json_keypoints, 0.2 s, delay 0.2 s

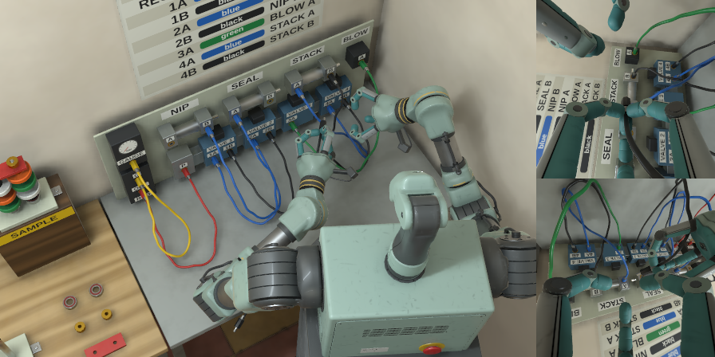R 562 -12 279, 40 59 -70, -21 80 55, 42, tips 0 -29 133, 25 15 132, -25 14 133. L 555 73 243, 97 -23 0, -13 -57 -81, 5, tips 0 10 133, 9 -5 133, -9 -5 133. Base. Camera -473 249 1761, 51 -2 -86, -5 -100 -1
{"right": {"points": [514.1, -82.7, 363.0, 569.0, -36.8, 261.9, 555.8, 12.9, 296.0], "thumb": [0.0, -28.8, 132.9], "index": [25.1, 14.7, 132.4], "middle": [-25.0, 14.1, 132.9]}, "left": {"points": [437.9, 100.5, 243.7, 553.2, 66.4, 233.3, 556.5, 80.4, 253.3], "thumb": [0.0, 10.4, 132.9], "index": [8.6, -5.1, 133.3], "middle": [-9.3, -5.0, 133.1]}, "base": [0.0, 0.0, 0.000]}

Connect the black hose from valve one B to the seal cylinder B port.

{"right": {"points": [490.5, -96.1, 347.5, 563.4, -43.7, 262.2, 560.0, -1.7, 307.4], "thumb": [0.0, -28.5, 132.4], "index": [25.3, 14.6, 132.4], "middle": [-24.9, 13.9, 132.9]}, "left": {"points": [455.5, 104.3, 231.9, 574.9, 117.0, 222.6, 573.4, 127.6, 239.5], "thumb": [0.0, -1.7, 123.9], "index": [-8.4, 4.8, 118.3], "middle": [7.7, 3.9, 119.1]}, "base": [0.2, 0.1, 0.000]}
